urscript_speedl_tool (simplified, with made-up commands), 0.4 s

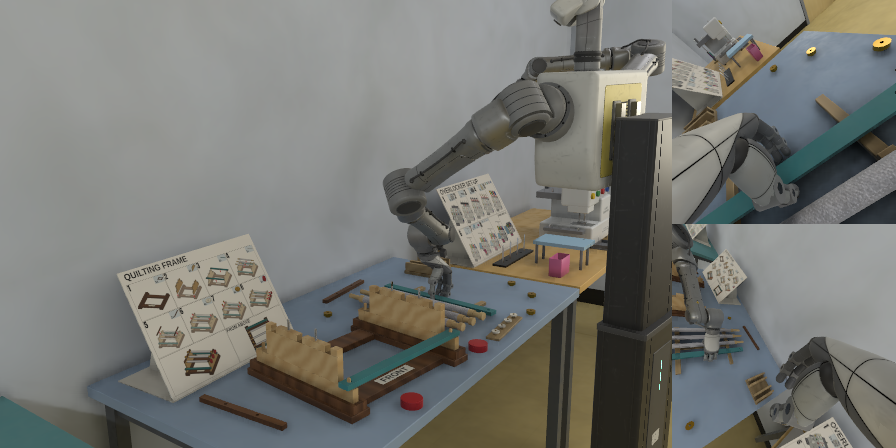R 584 206 2310, 0 100 0, -100 1 9, 31, tips 15 27 134, 25 74 136, 6 74 136, -11 74 131. L 314 714 2034, -12 99 -12, -68 -17 -71, 41, tips 14 -22 134, 25 -79 135, 7 -80 135, -11 -80 132. Base. Camera 739, -1 22 98, 100 3 0

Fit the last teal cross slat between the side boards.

right: speedl(in_tool([0.000, 0.000, 0.000, 0.00, 0.00, 0.00]), a=5)
right: rq_move(180)
right: set_thumb([0.000, 0.000, 0.000])
right: set_index([0.000, 0.000, 0.000])
right: set_middle([0.000, 0.000, 0.000])
right: set_ring([0.000, 0.000, 0.000])
left: speedl(in_tool([0.002, 0.004, -0.002, 0.00, 0.00, 0.00]), a=5)
left: rq_move(155)
left: set_thumb([0.000, -0.003, 0.000])
left: set_index([0.000, 0.000, 0.000])
left: set_middle([0.000, 0.000, 0.000])
left: set_ring([0.000, 0.003, 0.000])
set_base([0.000, 0.000, 0.000])
